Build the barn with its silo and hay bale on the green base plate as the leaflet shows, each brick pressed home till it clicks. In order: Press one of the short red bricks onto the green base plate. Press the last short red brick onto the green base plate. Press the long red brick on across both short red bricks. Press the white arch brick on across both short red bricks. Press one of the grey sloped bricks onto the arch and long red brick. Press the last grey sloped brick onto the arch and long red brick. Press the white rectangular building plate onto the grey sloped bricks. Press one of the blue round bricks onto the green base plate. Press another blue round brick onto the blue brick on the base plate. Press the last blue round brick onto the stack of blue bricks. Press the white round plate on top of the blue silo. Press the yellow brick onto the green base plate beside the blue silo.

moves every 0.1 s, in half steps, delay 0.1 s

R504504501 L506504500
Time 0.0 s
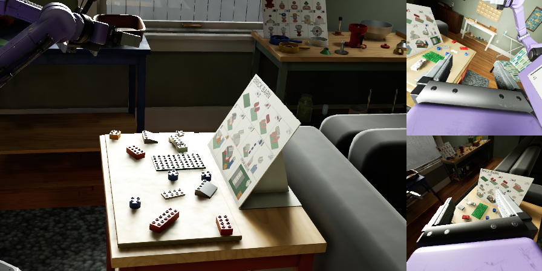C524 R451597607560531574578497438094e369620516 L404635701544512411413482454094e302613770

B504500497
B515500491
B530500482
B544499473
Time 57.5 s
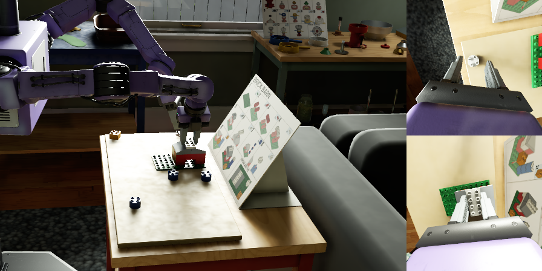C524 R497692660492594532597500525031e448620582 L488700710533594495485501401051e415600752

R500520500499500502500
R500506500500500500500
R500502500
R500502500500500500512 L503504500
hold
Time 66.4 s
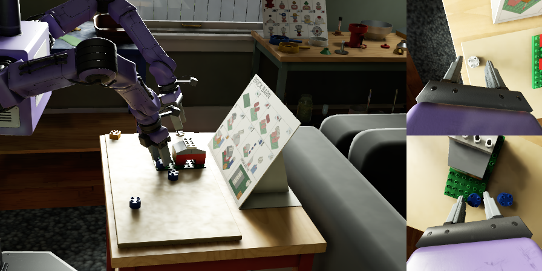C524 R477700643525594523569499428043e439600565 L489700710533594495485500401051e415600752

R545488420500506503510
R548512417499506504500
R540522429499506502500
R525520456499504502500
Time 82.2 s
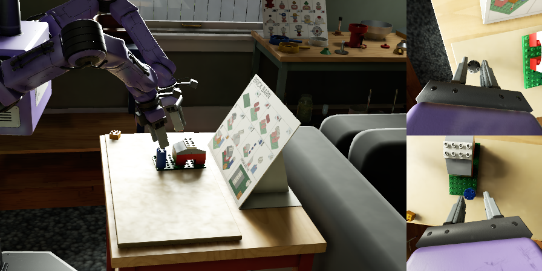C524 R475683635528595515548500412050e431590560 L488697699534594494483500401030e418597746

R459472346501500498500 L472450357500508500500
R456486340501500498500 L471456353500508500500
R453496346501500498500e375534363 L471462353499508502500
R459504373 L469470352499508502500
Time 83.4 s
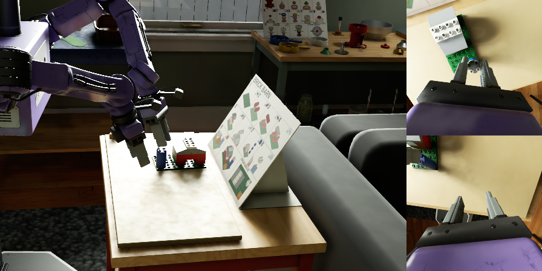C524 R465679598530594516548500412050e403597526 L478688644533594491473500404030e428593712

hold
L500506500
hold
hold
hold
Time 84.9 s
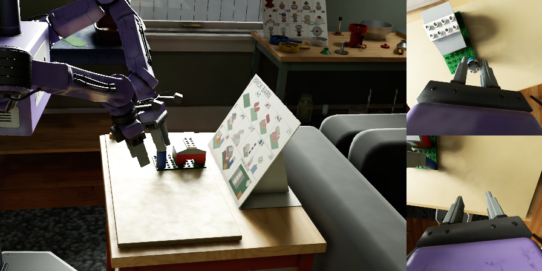C524 R465679598530594516548500412050e403597526 L478691644533594491474500403030e429594711

L502508501
L500512500
L500520500500500503500
L500528500
L500532500502500504500
L500534500
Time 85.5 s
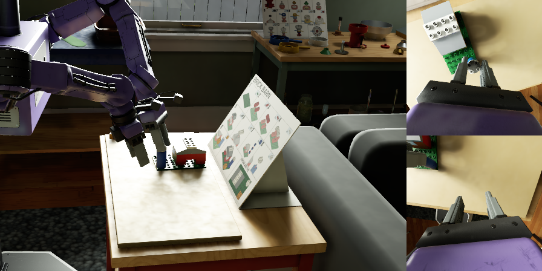C524 R464679598530594516548500412050e403597526 L478691644532594491474500403030e429595711

hold
L500530500
hold
hold
L500516500500500503500
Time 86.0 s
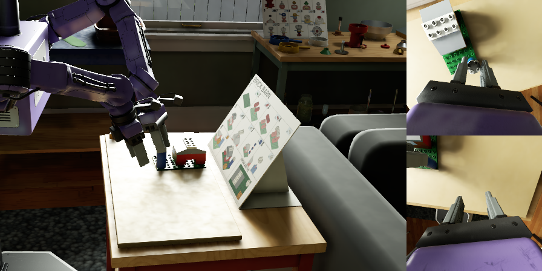C524 R464679598530594516548500412050e403597526 L478692644532594492474500403030e429595710

L502506501500500500500
L500502500
L500502500500500500512
hold
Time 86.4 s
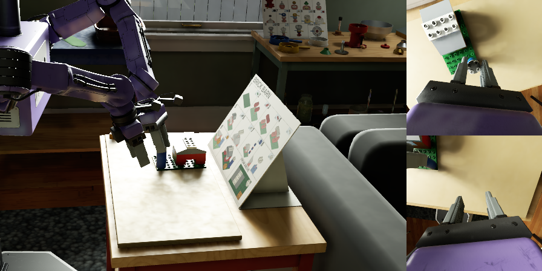C524 R465679598529594516548500412050e403597526 L478692644532594492474500403043e429595711

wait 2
L500500500
L502488501
L499472504500502500500
L487456515500512500500
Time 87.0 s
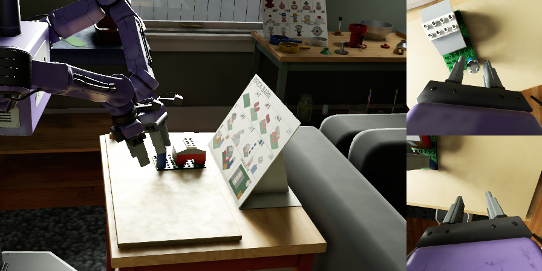C524 R465679598529594516548500412050e403597526 L478691644532594492474500403042e429594711

L471450533500526500500
L447464565500550500500e461466601
L422484594502572501509e449478636
L404504615500590503500e438496661
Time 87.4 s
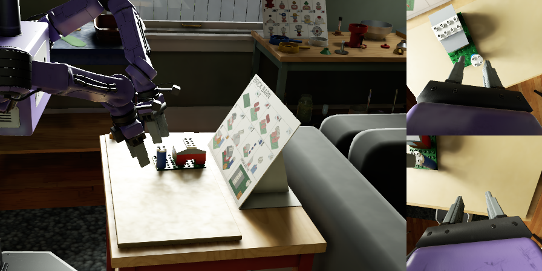C524 R465679598529594516548500412050e403597526 L473684650531594487459501409045e423589724

L394516625500600503500
L390528627500602503500
L389536626503602503500
L389544626503602503500
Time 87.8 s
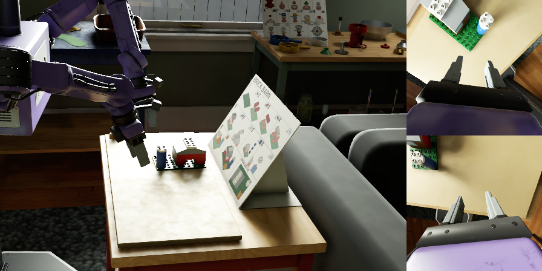C524 R465679598529594516548500412050e403597526 L457686669519595474419500442051e411593750

L391550623504602501500
L397556617503596503500
L406556603503586503500
L428550578503566503500
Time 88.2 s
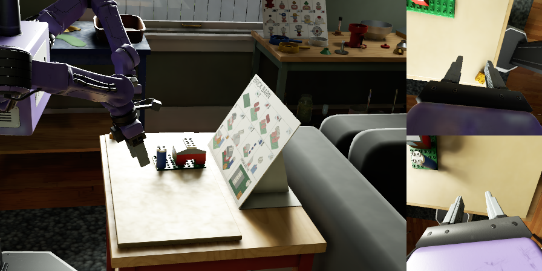C524 R465679598529594516548500412050e403597526 L441693688504595469400501491051e396603768

L451540550502544501500
L475528526
L490516512
hold
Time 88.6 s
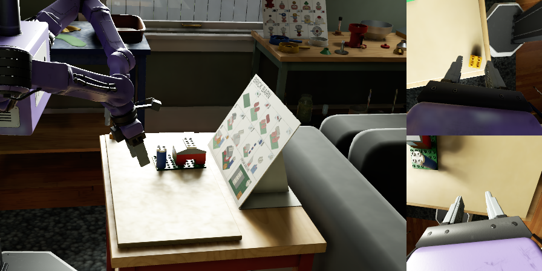C524 R465679598530594516548500412050e403597526 L433699696496595469401501516051e391606771

hold
hold
hold
L500510500
L500518497
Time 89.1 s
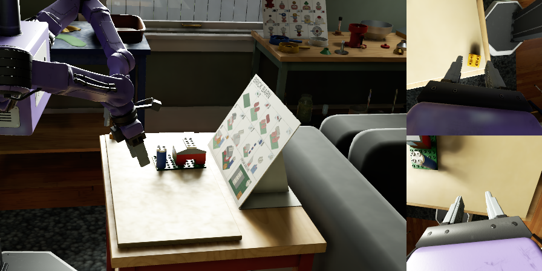C524 R465679598530594516548500412050e403597526 L433699696496595470401501516051e391606771

L498530496
L500540494
L500540494
L500534494
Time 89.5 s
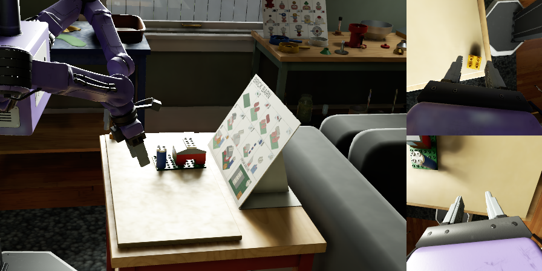C524 R465679598530594516548500412050e403597526 L433704696495595470401500516051e395607770

hold
L498512499500500500466
hold
hold
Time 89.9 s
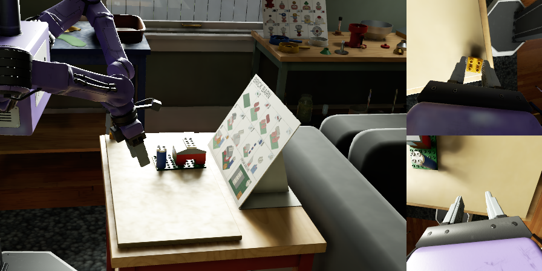C524 R465679598530594516548500412050e403597526 L432706695495595470401500516030e396608769

hold
L500500500
L501490498
L507476492500498500500
L528460474500492500500
L553452451500484500500
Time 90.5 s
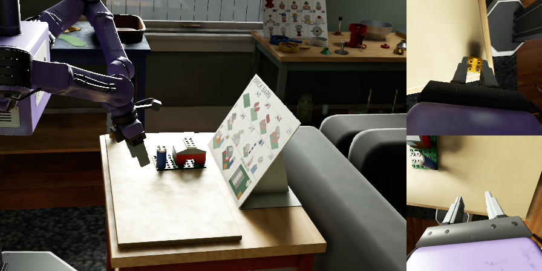C524 R465679598529594516548500412050e403597526 L433704695496595470401500516030e396607769

L582456426500476500500
L604466404500470500500e595468418
L617478389499464502500e605474400
L622488383497462500500e604488392
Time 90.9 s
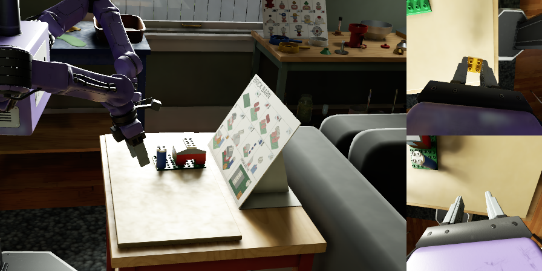C524 R465679598530594516548500412050e403597526 L446698684499596471400500503030e409602758

L622500380498462499500
L618510385497464497500
L599522403497470497500
L576530428497476497500
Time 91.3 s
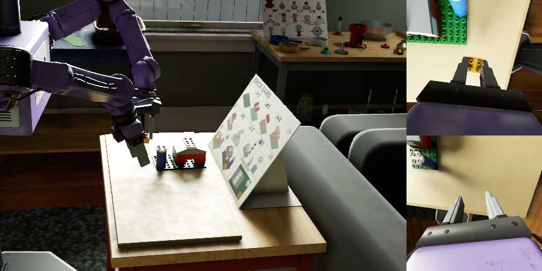C524 R465679598530594516548500412050e403597526 L465697666504596471401499483030e424603741

L545534457
L523530480
L510522495
hold
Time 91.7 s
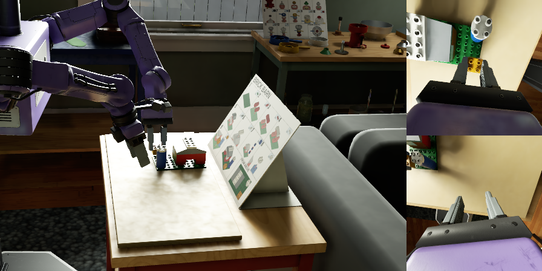C524 R465679598530594516548500412050e403597526 L472702659507595470403500475030e429607735

hold
hold
hold
L498508499
L496514499502498501500
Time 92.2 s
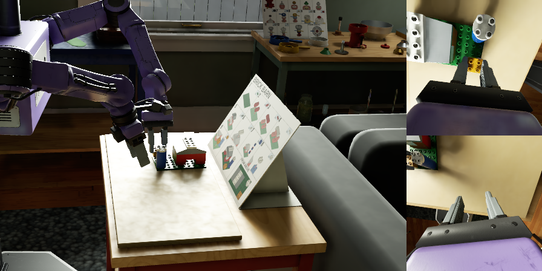C524 R465679598529594516548500412050e403597526 L472703659508595470403500475030e429607735

L500514497
L504510498
L502506501
L499504504
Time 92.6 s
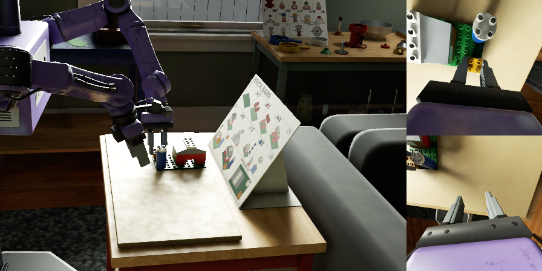C524 R465679598530594516548500412050e403597526 L473704659507595471403500474030e429608734

L497506500
L500506497
L501506498
L502506501
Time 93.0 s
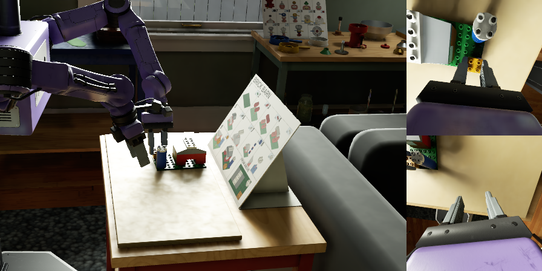C524 R465679598530594516548500412050e403597526 L472704659508595471403500474030e429608734

L502508501
L500512500
L500520500
L500528500502500501500
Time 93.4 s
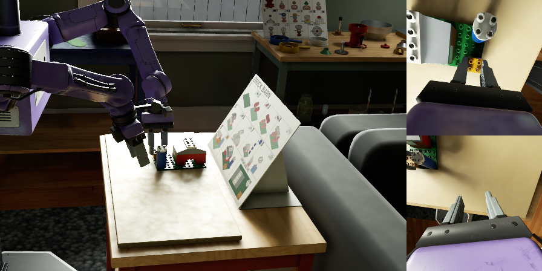C524 R465679598530594516548500412050e403597526 L472704659507595471403500474030e429608734

L500532500503500503500
L500530500
hold
hold
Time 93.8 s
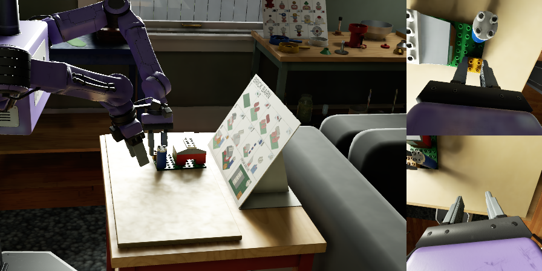C524 R464679598530594516548500412050e403597526 L472705659508595471403500474030e430609734

hold
L500518500502500501500
L500506500500500500500
L500504500
L500504500500500500513
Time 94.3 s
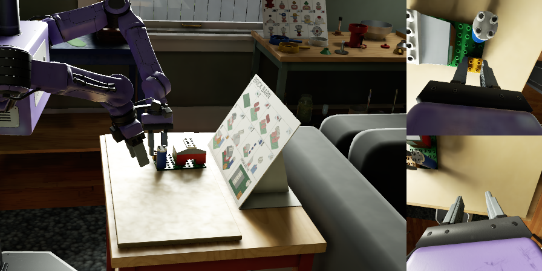C524 R465679598530594516548500412050e403597526 L472705659508595471403500474030e430609734

hold
hold
hold
L500498500
L500488500
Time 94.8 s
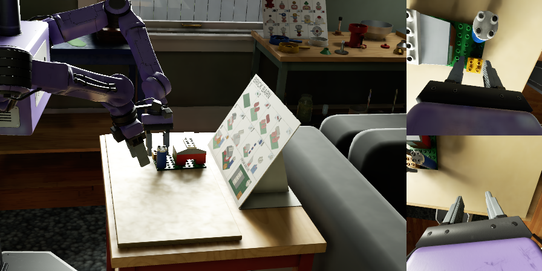C524 R465679598530594516548500412050e403597526 L473705659508595471403500474043e430609734

L496472502
L483446507
L467420517498500499500e459444536
L441400528497500500500e438432557
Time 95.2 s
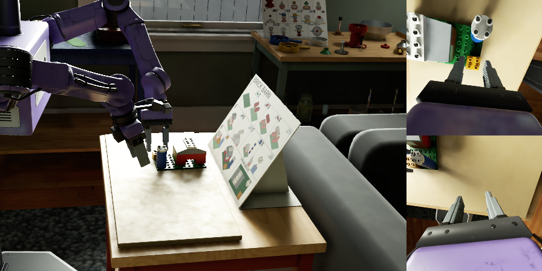C524 R465679598529594516548500412050e403597526 L471698660508595471403500474043e427604737

L418394540496500499537e418430577
L397396549496500499500e404438586
L393406550496500499500e396452590
L407426544e408468576
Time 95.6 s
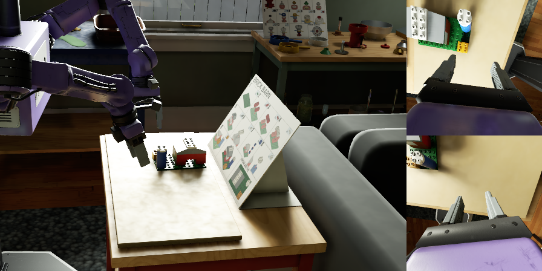C524 R465679598529594516548500412050e403597526 L457681667509594468403501474080e413594749

L429448531497500500500e428484556
L457472519e456492533
L479488509
L492498503
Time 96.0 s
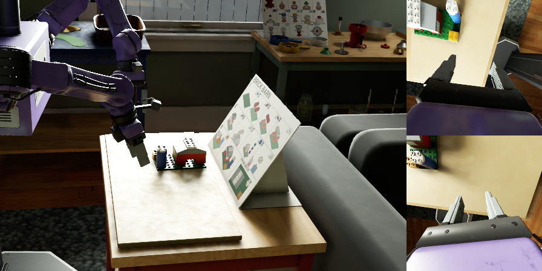C524 R465679598529594516548500412050e403597526 L448674670510594467404501474080e404592756

hold
hold
hold
hold
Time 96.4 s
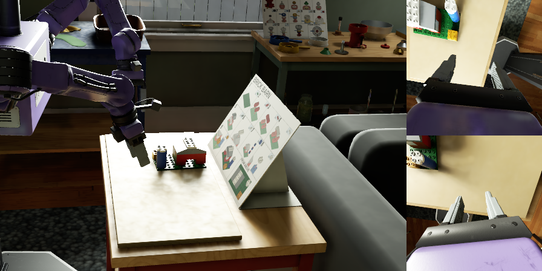C524 R465679598530594516548500412050e403597526 L448674670509594467403500474080e404592756

hold
hold
hold
hold
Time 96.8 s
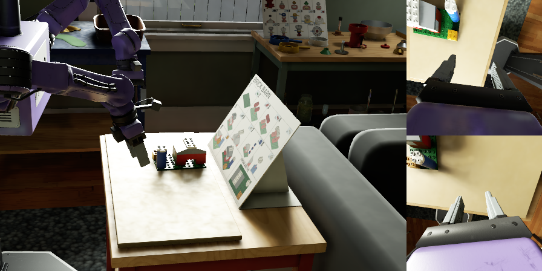C524 R465679598529594516548500412050e403597526 L448674670509594467403500474080e404592756

hold
hold
hold
hold
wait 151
done
